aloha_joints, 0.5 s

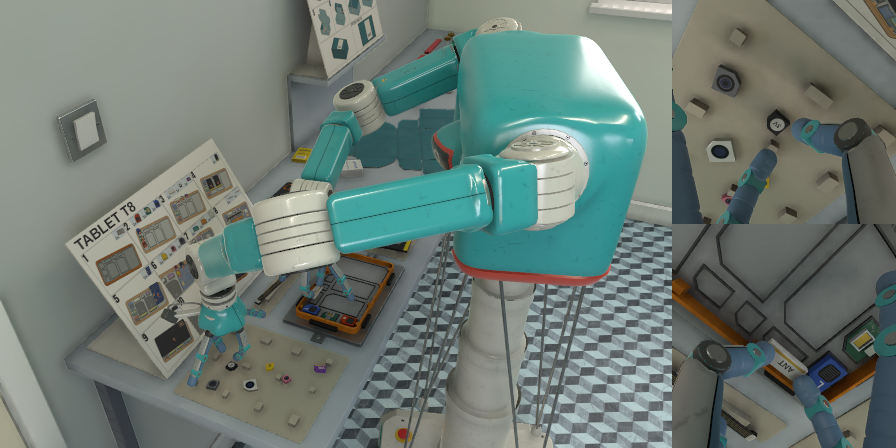R joints 70 5 -81 75 69 -80 10, 382 59 43, 0 0 -100, 28 96 0, 23, tips 0 -18 123, 79 0 121, 0 18 123, -76 0 122. L joints 82 43 -110 78 -79 52 22, 507 249 39, -1 -1 -100, 91 -42 0, 20, tips 0 17 123, 93 0 111, 0 -16 124, -97 0 108. Torso joints 510. Base. Camera 195 958 837, 13 -81 -57, -99 -15 -1
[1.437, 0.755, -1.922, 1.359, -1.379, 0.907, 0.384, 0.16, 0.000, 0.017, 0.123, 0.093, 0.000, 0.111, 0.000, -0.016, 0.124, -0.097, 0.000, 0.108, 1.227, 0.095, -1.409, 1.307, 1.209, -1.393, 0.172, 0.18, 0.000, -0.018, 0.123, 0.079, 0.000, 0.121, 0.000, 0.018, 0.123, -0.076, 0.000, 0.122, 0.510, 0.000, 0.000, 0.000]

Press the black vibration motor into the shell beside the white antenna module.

[1.393, 0.735, -1.927, 1.316, -1.390, 0.880, 0.364, 0.16, 0.000, 0.017, 0.123, 0.096, 0.000, 0.108, 0.000, -0.017, 0.123, -0.096, 0.000, 0.108, 1.202, 0.080, -1.425, 1.271, 1.191, -1.368, 0.164, 0.06, 0.000, -0.010, 0.119, 0.079, 0.000, 0.121, 0.000, 0.007, 0.117, -0.076, 0.000, 0.122, 0.510, 0.000, 0.000, 0.000]
